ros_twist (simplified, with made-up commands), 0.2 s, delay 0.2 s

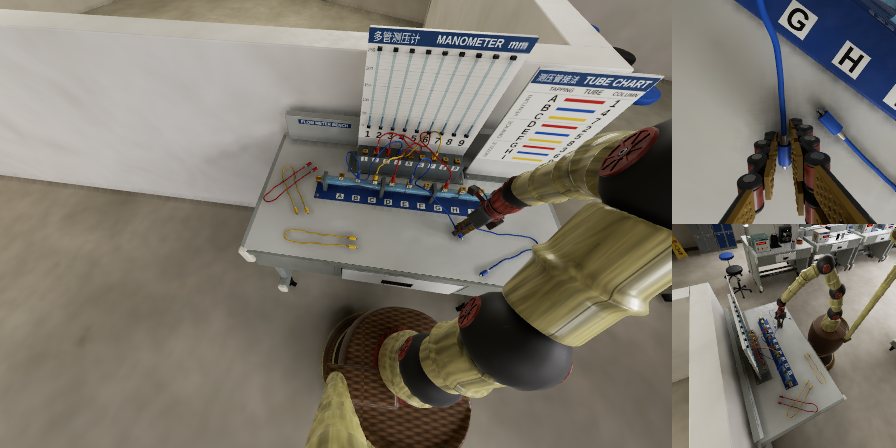R 469 -217 28, 11 8 -99, 58 -82 0, 12. Base. Camera 43 195 755, 49 5 -87, 10 -100 0

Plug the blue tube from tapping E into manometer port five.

twist: {linear: {x: 0.111, y: 0.069, z: 0.214}, angular: {x: 0.26, y: -0.61, z: -0.09}}
gripper: {position: 0.000}
cmd_vel: {linear: {x: 0.000, y: 0.000}, angular: {z: 0.00}}
